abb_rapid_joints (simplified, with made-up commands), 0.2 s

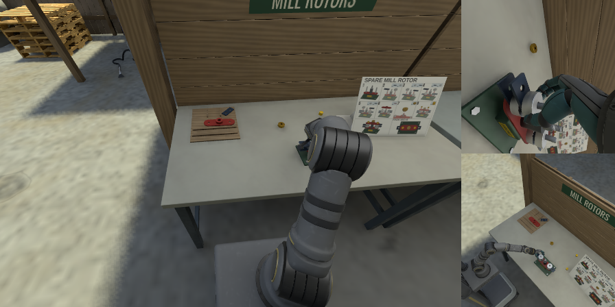R joints 22 32 -5 95 -41 9 1, 555 -283 103, -1 -55 -84, 100 0 -1, 42, tips 11 12 104, 17 68 105, 2 67 105. Torso joints 550. Base. Head -6 49. Camera 18 150 670, 66 -6 -75, -10 -100 0
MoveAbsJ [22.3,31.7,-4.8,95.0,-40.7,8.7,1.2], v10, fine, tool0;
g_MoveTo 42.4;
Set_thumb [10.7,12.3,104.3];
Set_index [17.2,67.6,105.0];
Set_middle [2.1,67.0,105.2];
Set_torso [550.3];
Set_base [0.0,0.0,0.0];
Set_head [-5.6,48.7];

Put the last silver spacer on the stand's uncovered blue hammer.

MoveAbsJ [22.1,31.6,-4.8,95.1,-40.7,8.8,1.3], v10, fine, tool0;
g_MoveTo 30.2;
Set_thumb [11.2,11.7,104.4];
Set_middle [2.1,67.1,105.3];
Set_base [0.1,0.0,0.0];
Set_head [-5.8,48.6];
